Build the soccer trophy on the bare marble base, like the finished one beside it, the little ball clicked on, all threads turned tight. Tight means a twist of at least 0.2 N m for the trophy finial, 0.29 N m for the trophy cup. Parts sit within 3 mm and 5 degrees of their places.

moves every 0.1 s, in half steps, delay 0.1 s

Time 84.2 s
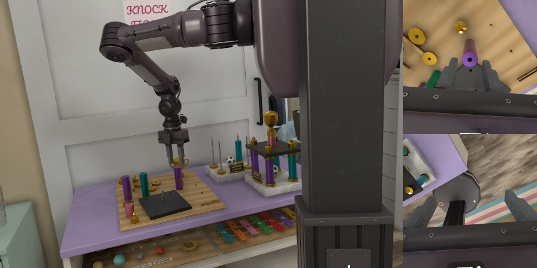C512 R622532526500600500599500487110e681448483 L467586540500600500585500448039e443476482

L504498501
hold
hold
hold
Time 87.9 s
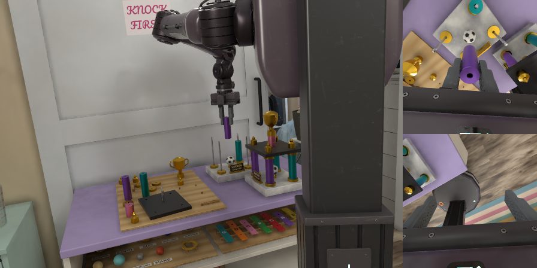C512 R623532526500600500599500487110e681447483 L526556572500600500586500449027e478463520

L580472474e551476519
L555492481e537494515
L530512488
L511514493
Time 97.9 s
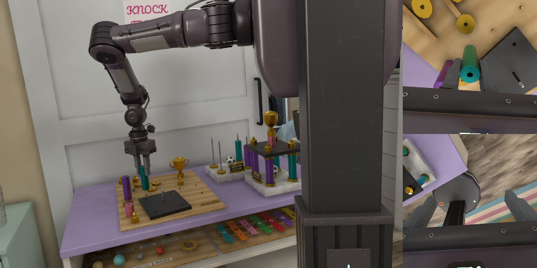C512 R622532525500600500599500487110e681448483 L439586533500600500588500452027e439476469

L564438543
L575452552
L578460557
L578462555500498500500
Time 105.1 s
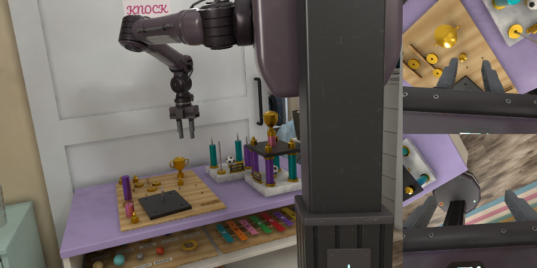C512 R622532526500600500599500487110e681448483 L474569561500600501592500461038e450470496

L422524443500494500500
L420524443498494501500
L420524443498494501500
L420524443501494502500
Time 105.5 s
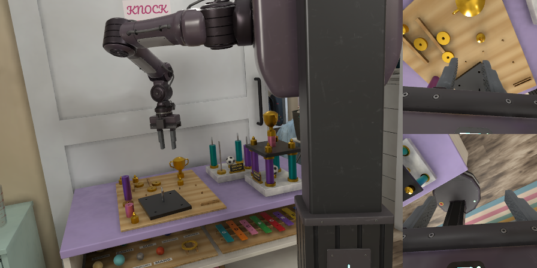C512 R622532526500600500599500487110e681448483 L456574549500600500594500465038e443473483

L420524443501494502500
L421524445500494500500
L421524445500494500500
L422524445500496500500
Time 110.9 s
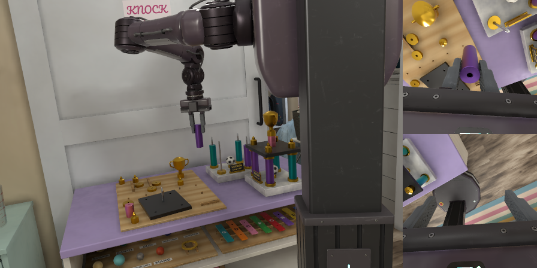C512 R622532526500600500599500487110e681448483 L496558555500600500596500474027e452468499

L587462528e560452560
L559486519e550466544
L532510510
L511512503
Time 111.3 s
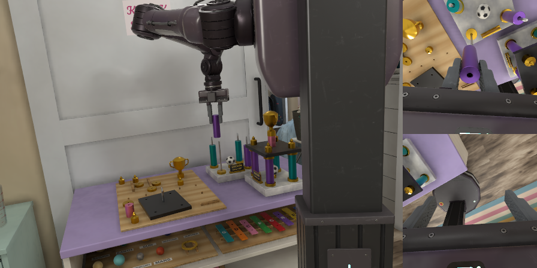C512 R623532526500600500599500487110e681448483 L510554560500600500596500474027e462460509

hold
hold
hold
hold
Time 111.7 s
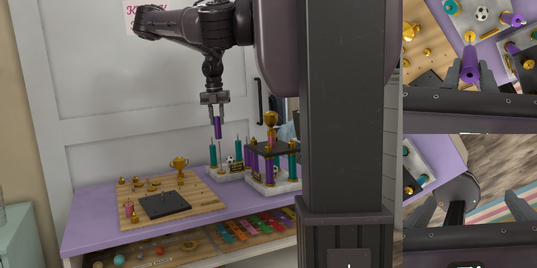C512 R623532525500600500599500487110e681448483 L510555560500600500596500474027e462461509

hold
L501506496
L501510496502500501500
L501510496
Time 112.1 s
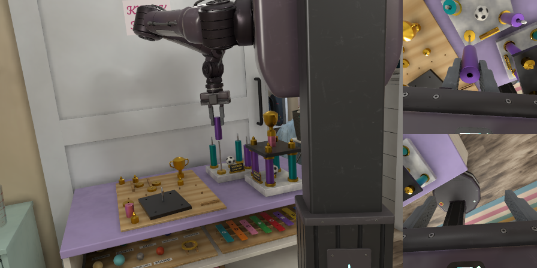C512 R623532526500600500599500487110e681448483 L510556560500600500596500474027e462461509

L499510498
L499508498
L501506498
L501504498
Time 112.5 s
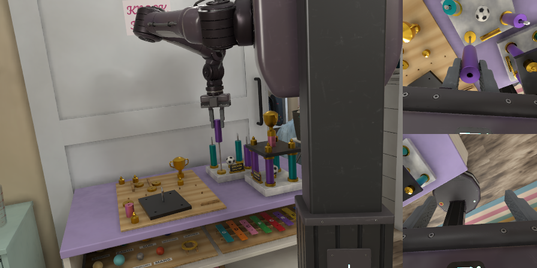C512 R623532526500600500599500487110e681448483 L510559560500600501596501474027e462462509

hold
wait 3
L499498496
hold
hold
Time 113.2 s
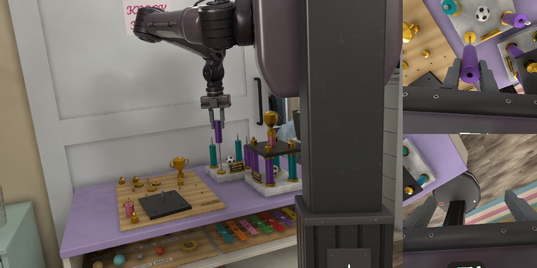C512 R623532526500600500599500487110e681448483 L510559559500600501596501474027e462462509

hold
L499524498
L499550498
L501566498
L499572498
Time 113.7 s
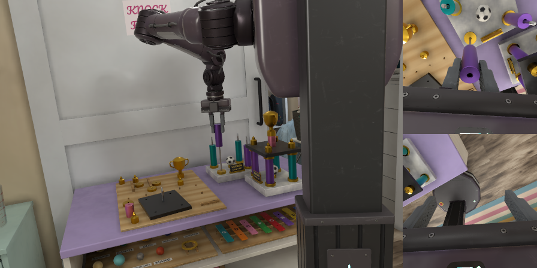C512 R623532525500600500599500487110e681448483 L510567559499600501596501474027e464466511

L499574498e517526518
L501568498
L501556498
L499542498
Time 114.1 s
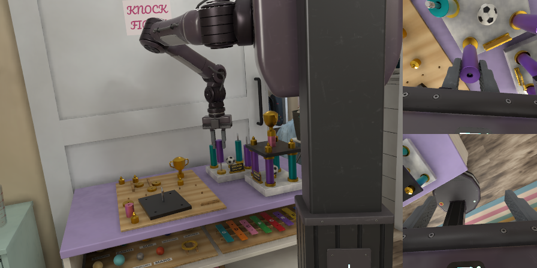C512 R623532526500600500599500487110e681448483 L510583560499600500596501474027e467472515

L499528496
L499520496
hold
L499502496
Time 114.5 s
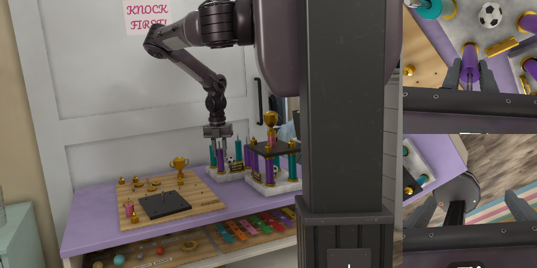C512 R623532526500600500599500487110e681448483 L510589560500600501596500474028e468475515

hold
hold
L499500496500500500511
hold
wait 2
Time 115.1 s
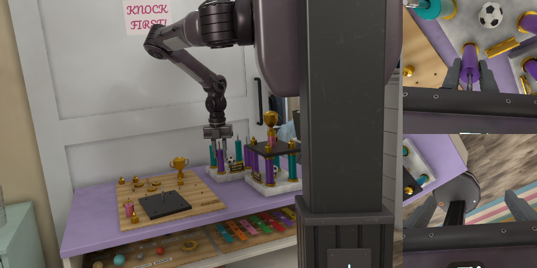C512 R623532526500600500599500487110e681448483 L510589559500600500596500474034e468475515

hold
L502496499
L502480499502500499508
L502452499
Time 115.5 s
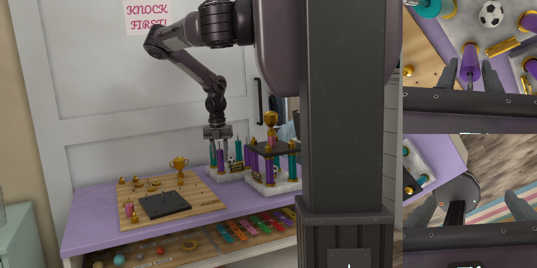C512 R623532526500600500599500487110e681448483 L510588559500600501596500474046e468474515

L499426498
L499406496
L485410492
L457434487
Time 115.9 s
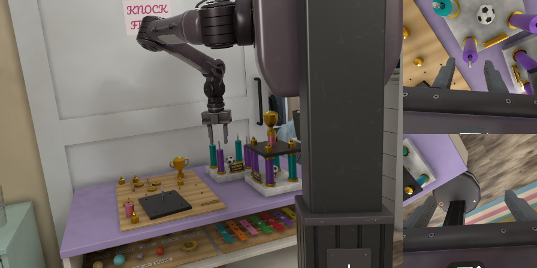C512 R623532525500600500599500487110e681448483 L509569559500600502596500474046e462467510

L431474484498500501500e468486465
L416516480
L413544478
L413552478500498500500e470536465
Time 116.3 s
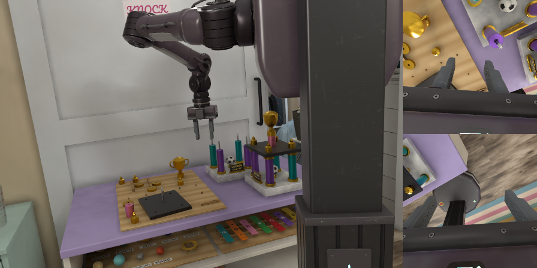C512 R623532526500600500599500487110e681448483 L491571555500600501596500474046e453467501

L413554478e471538464
L415552478e476534467
L415552478
L415552478
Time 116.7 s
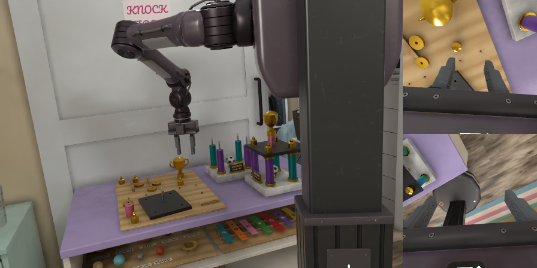C512 R622532526500600500599500487110e681448482 L472583551500600500597500475046e447474492

L416552480
L416552480
L418550479
L419548479500498500500
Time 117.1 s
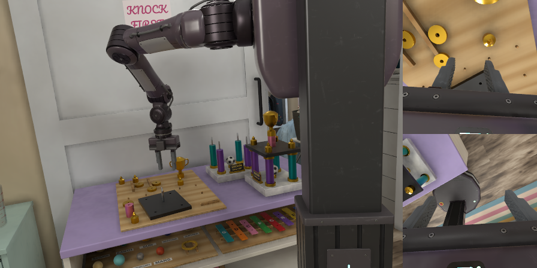C512 R622532526500600500599500487110e681448483 L453595547500600500597500474046e446478488

L431542482
L448532485
L468518490501500502500
hold
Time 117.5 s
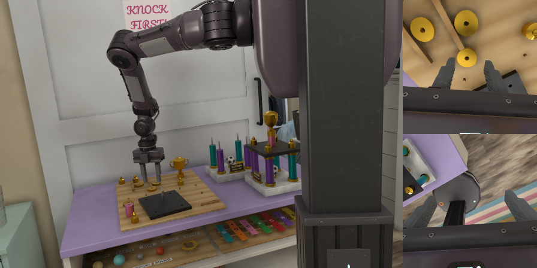C512 R622532526500600500599500487110e681448482 L440603544500600500597500475046e446481489

L499498498
hold
hold
L504510499
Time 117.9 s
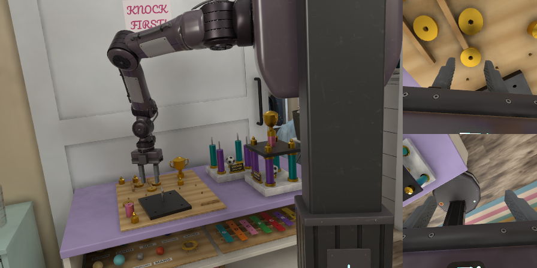C512 R623532526500600500599500487110e681448482 L440603544500600500597500475046e446481489

L504522499
L502526499
L501524498e510524512
L501518498e507520504
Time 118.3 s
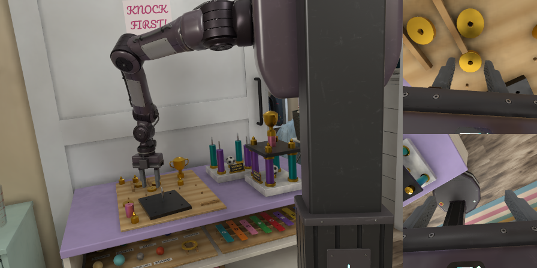C512 R623532526500600500599500487110e681448483 L440609544500600500597500475046e448485492

L501512496e506516507
hold
hold
hold
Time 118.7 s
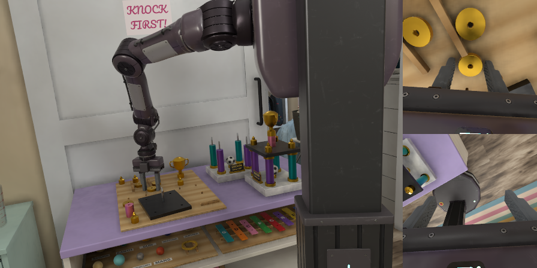C512 R623532526500600500599500487110e681448483 L440611544500600500597500475046e448486492

L502498499500500500483
L501498498
hold
hold
hold
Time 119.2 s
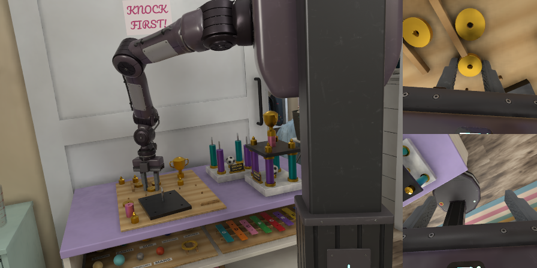C512 R623532526500600500599500487110e681448483 L440611544500600500597500475037e448486492

hold
L502496499500500500492
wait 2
L501498498
hold
L503482497
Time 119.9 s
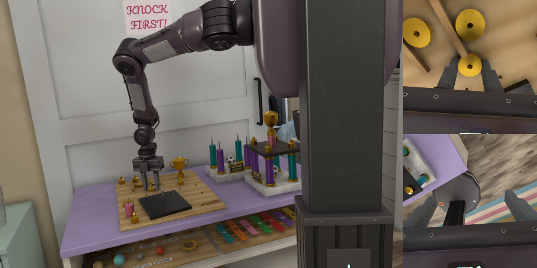C512 R623532526500600500599500487110e681448483 L440611544500600500597500475037e449486492

L504452499
L511424503
L525408510
L544410517500502500500
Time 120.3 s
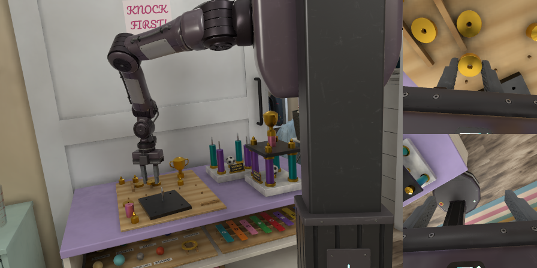C512 R622532526500600500599500487110e681448483 L442599545500600500597500475037e444480486

L561420527
L574432536
L583444539
L588456540
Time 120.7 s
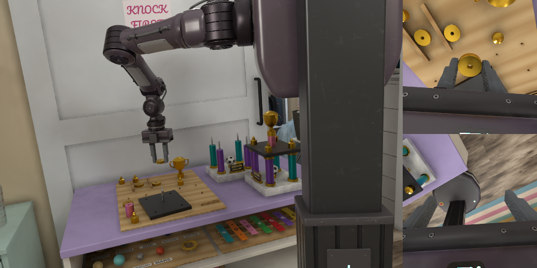C512 R623532526500600500599500487110e681448483 L456582552500600500597500474037e445477488

L590464542500502500500
L593468543e537490560
L593468543e543490565
L593468545500502500500e549492565
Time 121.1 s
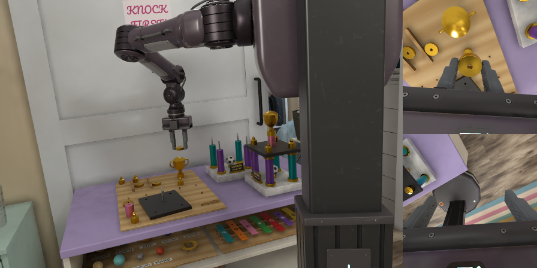C512 R622532526500600500599500488110e681448483 L476574562500600500596500474037e453475500

L593470543
L593468543
L592470541
L591470543500502500500e574480558
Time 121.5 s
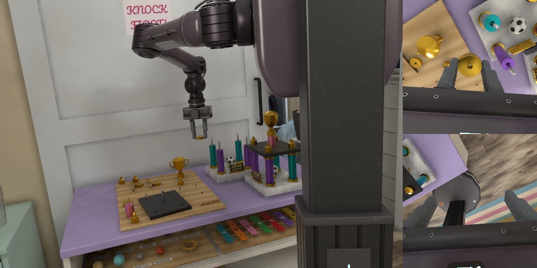C512 R623532526500600500599500487110e681448483 L496568572500600500596500473037e464474512

L591470543e582470556
L591468543e591472552
L593470543e598482548
L588484542
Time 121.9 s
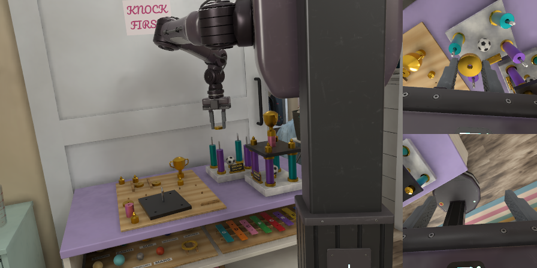C512 R623532526500600500599500487110e681448482 L517562582500600500596500472037e483467523

L580510536502502499500
L559534525
L526544512
L504536501
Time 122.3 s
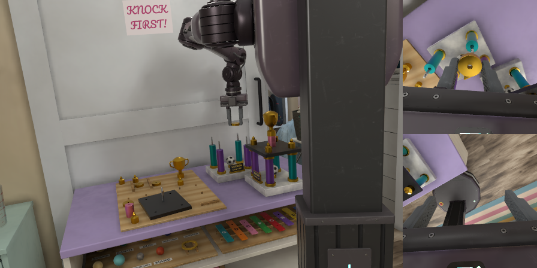C512 R623532526500600500599500487110e681448482 L533565590499600500596501471037e498472528

L497516497
hold
hold
hold
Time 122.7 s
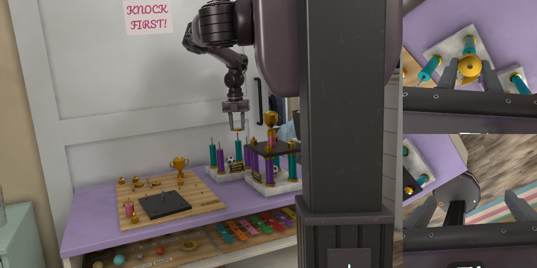C512 R623532525500600500599500487110e681448482 L532569590500600501596500471037e498473528

L497504497
L495510497498500499500
L497510497
L499508496500500500500
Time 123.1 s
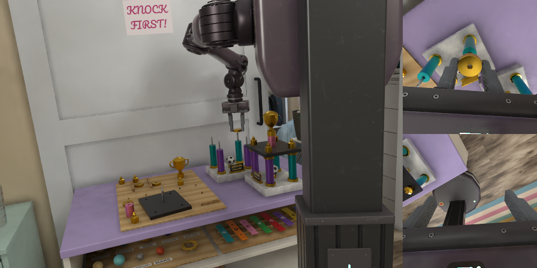C512 R623532526500600500599500487110e681448482 L532571590500600499596500471037e499475529

L499508496
L499506496
L499504496
hold
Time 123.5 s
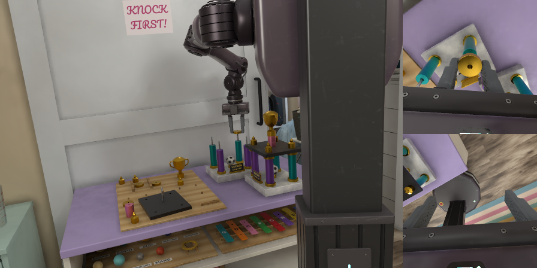C512 R623532525500600500599500487110e681448482 L532572590500600500596500471037e500476529

hold
hold
hold
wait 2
L496498495
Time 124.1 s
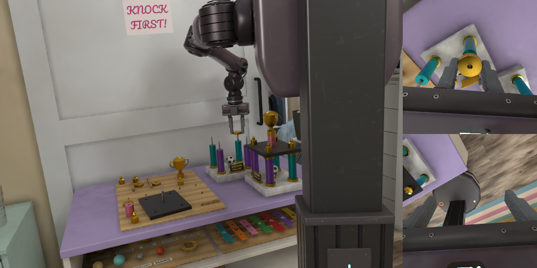C512 R623532526500600500599500487110e681448482 L532573590500600500596500471037e500476529

hold
L499498496
hold
hold
L499518496
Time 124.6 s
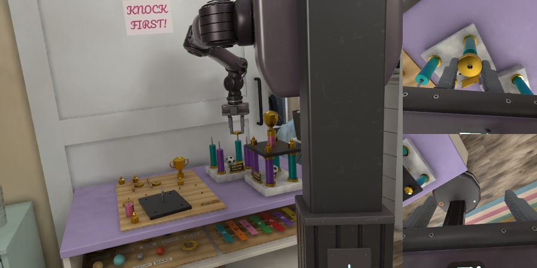C512 R623532526500600500599500487110e681448482 L532573590500600500596500471037e499476528

L499536496
L499534496
L499524496
hold
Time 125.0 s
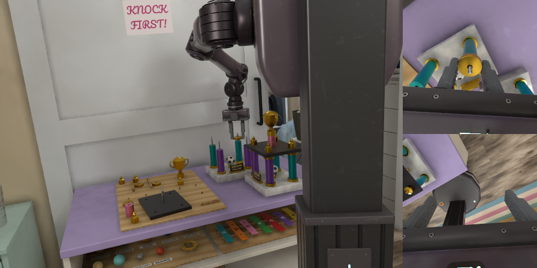C512 R623532526500600500599500487110e681448482 L532580590500600499596500471037e501480529

L499502496
hold
hold
L499498498500500500510
hold
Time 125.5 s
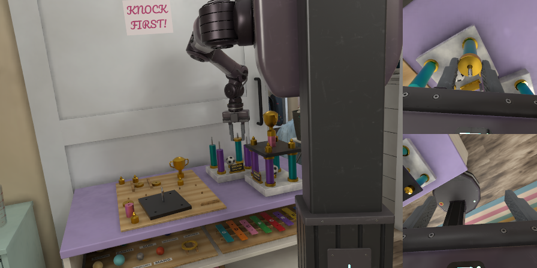C512 R623532525500600500599500487110e681448482 L532580590500600500596500471037e502480529

L499498496
hold
hold
hold
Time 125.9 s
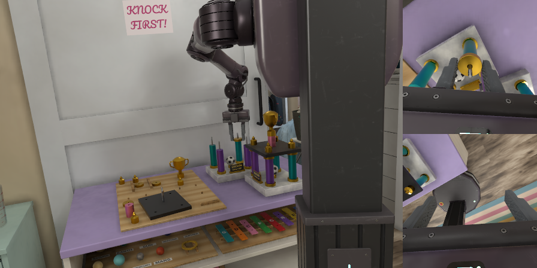C512 R623532526500600500599500487110e681448482 L532580590500600499596500471047e502480529

L499492496
L496468495500496500500
L489442489500492500500
L465434472500484500500
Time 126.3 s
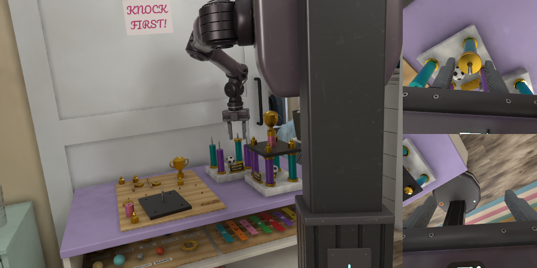C512 R623532526500600500599500487110e681448482 L532576590500600500596500473047e498476528

L440446454500478500500
L422472443500474500500
L415498438500472500500
L412514437500470500500
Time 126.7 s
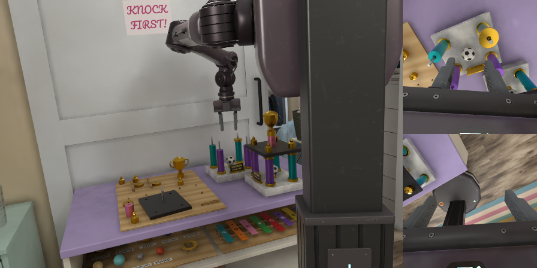C512 R623532525500600500599500487110e681448482 L518567580500600500600500490047e476472520

Re497502505 L417520438500468500500e427504452
L418520437498468501500
L417520438498466501500
L417522438500464500500
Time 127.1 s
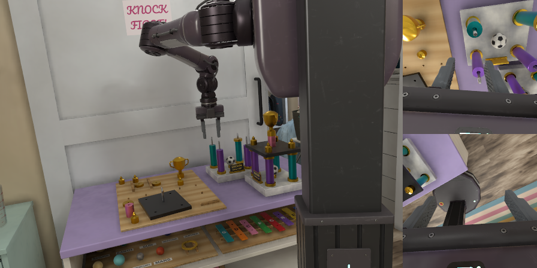C512 R623532526500600500599500487110e681448483 L499571566500600500599500515047e459473508

L417520438500464500500
L418520437500464500500
L419520439500464500500
L420518441500464500500
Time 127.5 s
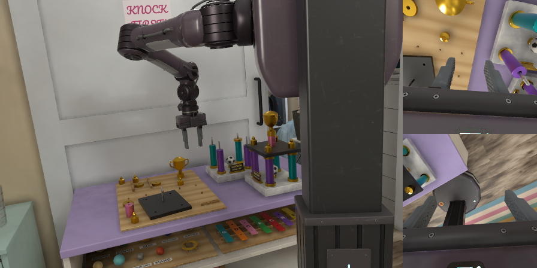C512 R622532525500600500599500487110e681448483 L480576553500600500591500542047e447476491

L421518441500464500500
L419520439500466500500
L417520440500466500500
L418520437500464500500
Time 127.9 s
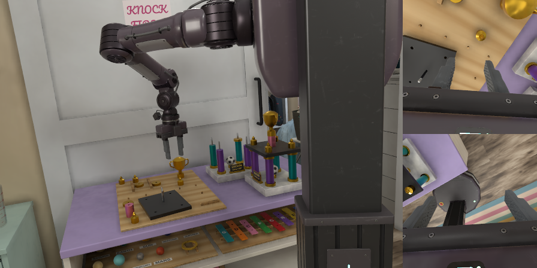C512 R623532526500600500599500487110e681448483 L461581540500600500576500565047e440476476

L418520437500466500500
L417520438499468502500
L417520440499468502500
L419522439500470500500
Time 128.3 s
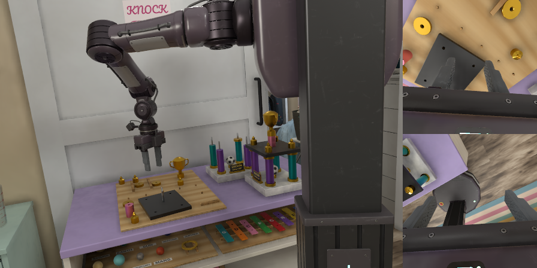C512 R622532525500600500599500487110e681448483 L442586526500600499556501583047e438476463

L421526439500474500500
L432542448500476500500e501506489
L447556459500478500500e504508513
L471556477501486502500e503506532
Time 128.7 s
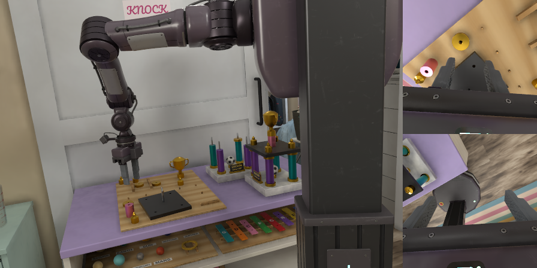C512 R622532525500600500599500487110e681448483 L426595514501600499538501593047e438476460

L490548492501494502500
L501528498
L503506497
hold
